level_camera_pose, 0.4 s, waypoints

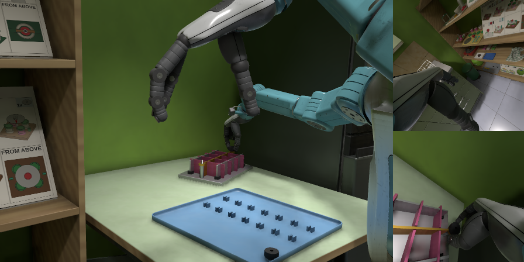R 138 325 1469, 1 100 0, -43 1 90, 21, tips 15 22 124, 16 72 126, 6 43 74. L 15 63 493, 1 100 0, 95 -1 31, 96, tips 15 12 123, 21 -106 124, 4 -106 125. Base. Camera 400, 1 18 98, 100 -3 0
R535581617501600500457501590021t500500500i500500500m500500500 L504516373501600500595499531096t500500500i500500500m500500500 B500500500

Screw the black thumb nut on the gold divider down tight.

R535581617501600500457501590013t500505500i500494500m500500499
